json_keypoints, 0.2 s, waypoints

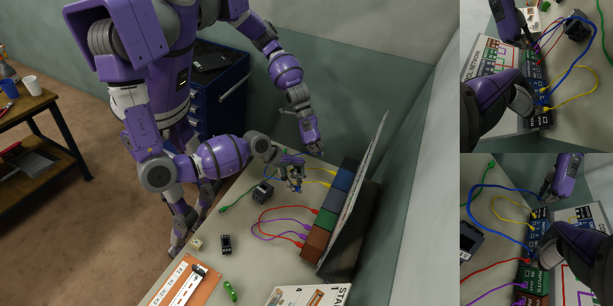R 453 32 800, 53 -23 -82, 40 92 0, 1, tips 15 35 124, 16 58 125, 7 45 62, -10 43 56. L 457 229 797, 53 22 -82, -39 92 -1, 2, tips 15 -34 124, 16 -57 125, 7 -44 63, -10 -42 56. Base. Camera 562 -591 1526, -36 62 -70, 85 52 2
{"right": {"points": [389.6, 59.4, 897.8, 448.7, 22.3, 799.6, 457.3, 42.0, 799.7], "thumb": [14.8, 35.1, 123.6], "index": [15.8, 58.1, 124.9], "middle": [6.8, 45.1, 62.3], "ring": [-9.9, 42.7, 55.7]}, "left": {"points": [393.1, 202.5, 895.5, 452.4, 238.6, 797.0, 460.9, 218.6, 797.2], "thumb": [15.2, -33.6, 123.8], "index": [16.0, -56.6, 125.0], "middle": [6.9, -44.0, 62.8], "ring": [-9.9, -42.2, 56.4]}, "base": [0.0, 0.0, 0.000]}

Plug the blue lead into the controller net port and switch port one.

{"right": {"points": [391.9, 69.9, 885.9, 455.7, 42.9, 787.5, 461.1, 62.2, 787.7], "thumb": [16.7, 48.0, 119.5], "index": [17.7, 45.6, 120.3], "middle": [6.8, 45.1, 62.2], "ring": [-9.8, 42.8, 55.6]}, "left": {"points": [394.6, 209.1, 883.6, 458.5, 234.9, 784.9, 463.7, 215.6, 785.2], "thumb": [16.2, -46.0, 119.6], "index": [17.7, -43.3, 119.9], "middle": [6.8, -44.0, 62.7], "ring": [-9.9, -42.2, 56.3]}, "base": [0.2, 0.0, 0.000]}
